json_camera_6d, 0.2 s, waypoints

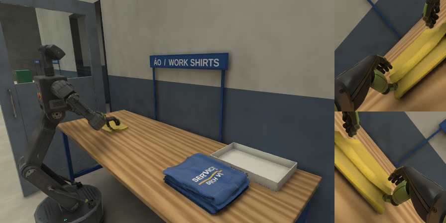R -451 131 1738, 37 77 52, 42 -64 65, 45, tips 15 17 125, 21 77 125, 4 77 125, -12 75 122, -28 77 109. L -610 94 1899, 38 77 52, -77 57 -28, 45, tips 15 -16 125, 21 -77 125, 4 -76 125, -13 -74 122, -27 -78 110. Base. Camera 619, -3 -96 -26
{"right": {"position": [-0.451, 0.131, 1.738], "rotation": [-0.827, 0.025, 0.562, 0.420, -0.639, 0.645], "gripper": 0.045, "thumb": [0.015, 0.017, 0.125], "index": [0.021, 0.077, 0.125], "middle": [0.004, 0.077, 0.125], "ring": [-0.012, 0.075, 0.122], "little": [-0.028, 0.077, 0.109]}, "left": {"position": [-0.610, 0.094, 1.899], "rotation": [0.511, 0.293, -0.808, -0.773, 0.567, -0.283], "gripper": 0.045, "thumb": [0.015, -0.016, 0.125], "index": [0.021, -0.077, 0.125], "middle": [0.004, -0.076, 0.125], "ring": [-0.013, -0.074, 0.122], "little": [-0.027, -0.078, 0.110]}, "base": [0.000, 0.000, 0.000]}

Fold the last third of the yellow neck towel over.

{"right": {"position": [-0.452, 0.130, 1.736], "rotation": [-0.827, 0.027, 0.562, 0.420, -0.633, 0.650], "gripper": 0.044, "thumb": [0.015, 0.017, 0.124], "index": [0.021, 0.077, 0.125], "middle": [0.004, 0.077, 0.126], "ring": [-0.012, 0.077, 0.121], "little": [-0.028, 0.079, 0.109]}, "left": {"position": [-0.612, 0.092, 1.897], "rotation": [0.510, 0.289, -0.810, -0.775, 0.562, -0.288], "gripper": 0.044, "thumb": [0.015, -0.017, 0.125], "index": [0.021, -0.077, 0.125], "middle": [0.004, -0.077, 0.125], "ring": [-0.013, -0.077, 0.122], "little": [-0.027, -0.078, 0.110]}, "base": [0.000, 0.000, 0.000]}
